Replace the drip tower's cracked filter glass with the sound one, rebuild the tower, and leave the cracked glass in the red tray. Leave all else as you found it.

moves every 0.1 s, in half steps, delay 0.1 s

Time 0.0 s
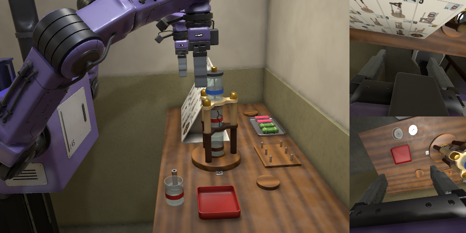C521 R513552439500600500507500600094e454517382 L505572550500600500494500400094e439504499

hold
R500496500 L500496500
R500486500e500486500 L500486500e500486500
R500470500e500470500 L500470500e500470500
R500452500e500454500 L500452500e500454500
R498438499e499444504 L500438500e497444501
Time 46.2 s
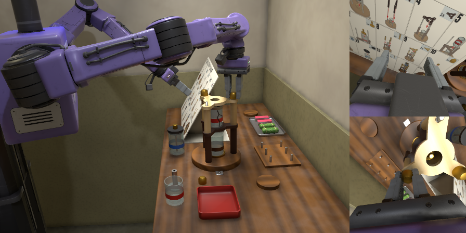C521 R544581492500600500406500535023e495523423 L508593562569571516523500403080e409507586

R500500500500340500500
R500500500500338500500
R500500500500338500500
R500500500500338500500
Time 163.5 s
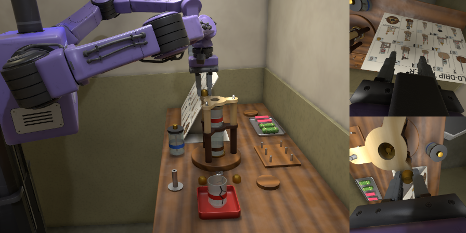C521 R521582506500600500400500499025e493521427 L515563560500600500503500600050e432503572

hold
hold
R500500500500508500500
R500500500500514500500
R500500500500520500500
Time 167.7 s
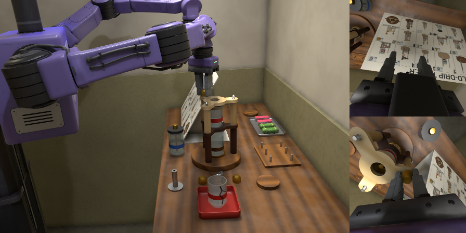C521 R521582506500600500423500564023e494526426 L515563560500600500503500600050e432503572

hold
R501498498500502500500
hold
R500490500
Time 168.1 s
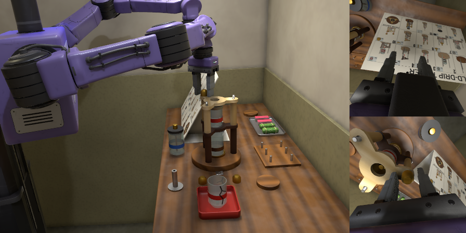C521 R521582505500600500423500564042e494526426 L515563560500600500503500600050e432503572

R500476500
R500452497
R502426494
R512418469500482500500
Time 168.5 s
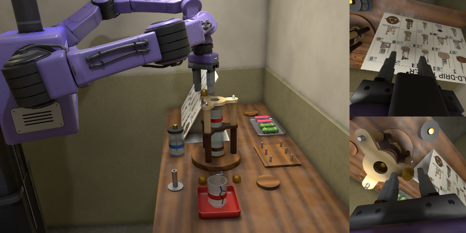C521 R521577505500600500424500565042e494524426 L515563560500600500503500600050e432503572

R525430431500448500500
R540458389500414500500
R550484359500390500500
R553516349499376502500
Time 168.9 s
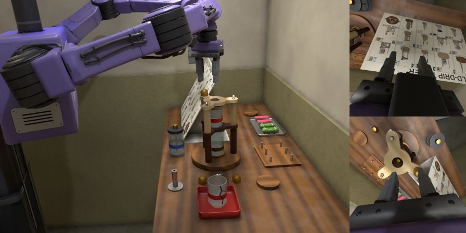C521 R526567492501600500406501534042e495517414 L515563560500600500503500600050e432503572

R551548355499366502500
R545584373499362502500
R536616394499362502500
R529638414500366500500
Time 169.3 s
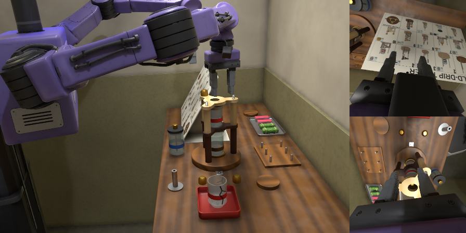C521 R533575473500600500404500473042e496518399 L515563560500600500503500600050e432503572

R525652428498370499500
R522660436498372499500
R519662442498374499500
R517660448500384500500
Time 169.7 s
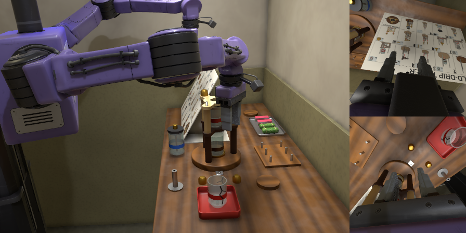C521 R537598462500600500444500417042e497526390 L515563560500600500503500600050e432503572

R514652458500402500500
R510634467501428498500
R506606479501458498500
R503572490
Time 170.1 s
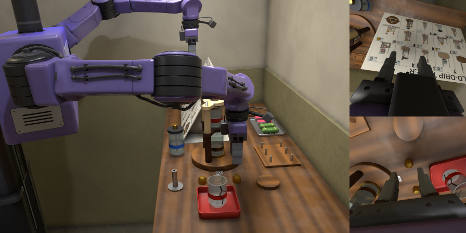C521 R539621455500600500492500400042e497536389 L515563560500600500503500600050e432503572

hold
R500516500
hold
hold
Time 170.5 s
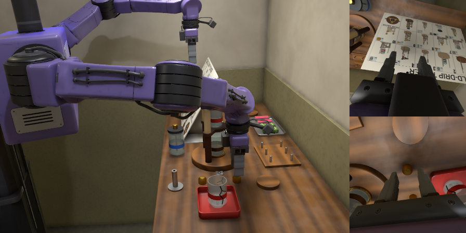C521 R539628454500600500497500400042e497541389 L515563560500600500503500600050e432503572

hold
R499514502
R496526502
R496538502
R497540500
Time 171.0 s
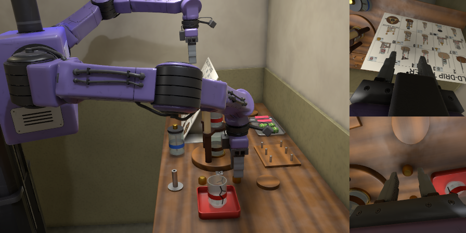C521 R539630455500600500497500400042e497542390 L515563560500600500503500600050e432503572

R499538502
R500532500
R500522500
hold
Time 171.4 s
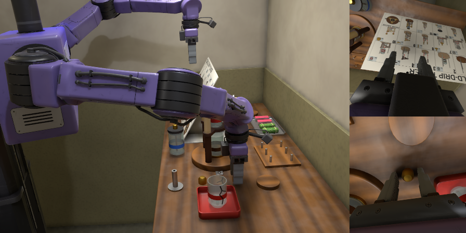C521 R539636455500600500497500400042e497545391 L515563560500600500503500600050e432503572

hold
hold
R500500500500500500470
hold
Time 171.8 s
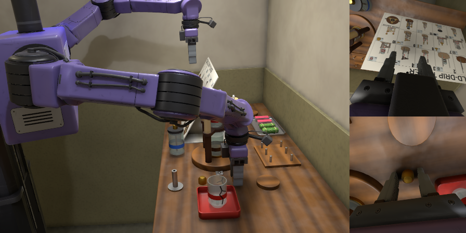C521 R539637455500600500497500400042e497546392 L515563560500600500503500600050e432503572

hold
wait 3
R500482500
R500460500
R500422500
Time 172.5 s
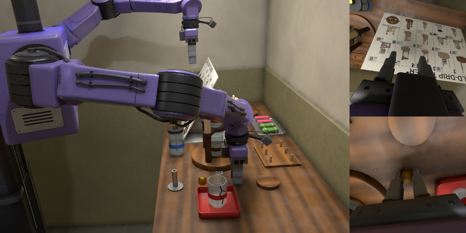C521 R539637455500600500497500400023e497545392 L515563560500600500503500600050e432503572

R499390502
R500356510
R502338524499492502500
R506336545499452502500e501424521
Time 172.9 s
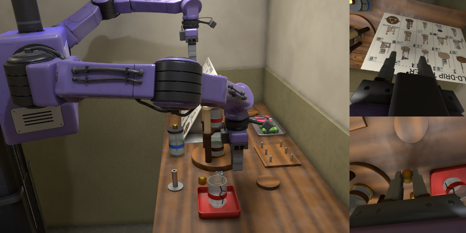C521 R539623455501600500497500400023e497538389 L515563560500600500503500600050e432503572

R508346569499408502500e502430550
R511360594500370500500
R512368613500352500500
R515372622500344500500
